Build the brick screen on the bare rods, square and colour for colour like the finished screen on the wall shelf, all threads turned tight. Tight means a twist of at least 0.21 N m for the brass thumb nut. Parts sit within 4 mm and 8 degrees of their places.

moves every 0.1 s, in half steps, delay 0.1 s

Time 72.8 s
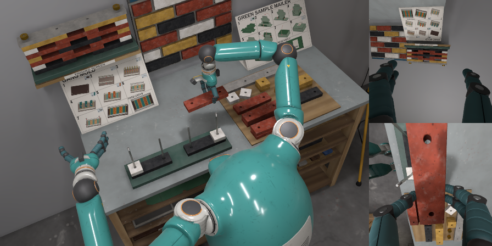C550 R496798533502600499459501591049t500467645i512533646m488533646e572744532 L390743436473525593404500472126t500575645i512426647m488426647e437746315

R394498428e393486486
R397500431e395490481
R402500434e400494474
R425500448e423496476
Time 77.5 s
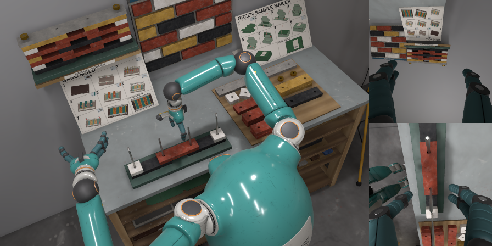C550 R464806498501600499460501592072t500455645i512544646m488544646e532744525 L390743436473525593404500472126t500575645i512426647m488426647e437746315

R596452546
R614484554e619492527
R620500556e628500521
R617500557
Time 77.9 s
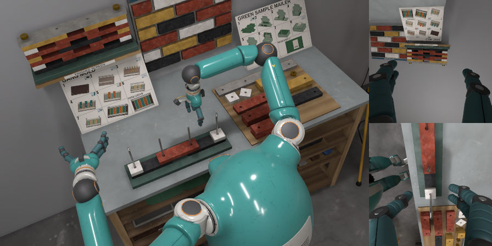C550 R485798508500600499460501592072t500455645i512544646m488544646e553739530 L390743436473525593404500472126t500575645i512426647m488426647e437747315

R617498557
R620504556
R620500556
R620502556
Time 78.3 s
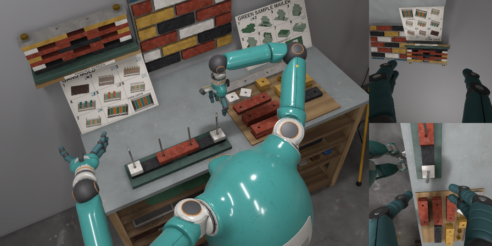C550 R510798521500600499460501592072t500455645i512544646m488544646e581742530 L390743436473525593404500472126t500575645i512426647m488426647e437746315

R621512552
R620524545
R617542533
R611560522
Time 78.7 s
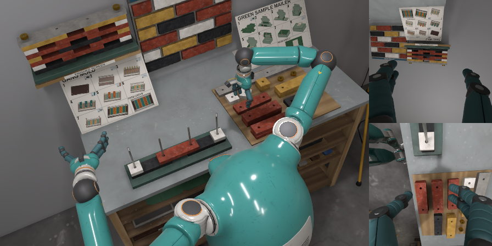C550 R536801531501600499460501592072t500455645i512544646m488544646e607747522 L390743436473525593404500472126t500575645i512426647m488426647e437746315

R606576511
R602584505e572518429
R597584503
R589578501
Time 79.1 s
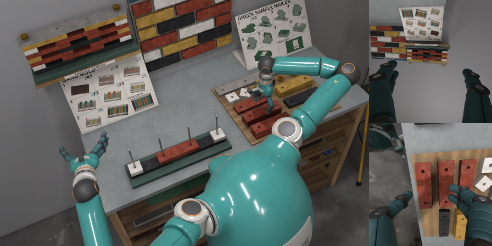C550 R559818533501600499460501592072t500455645i512544646m488544646e626751506 L390743436473525593404500472126t500575645i512426647m488426647e437746315

R572562499
R550544500
R523522501
R508506501500502500500
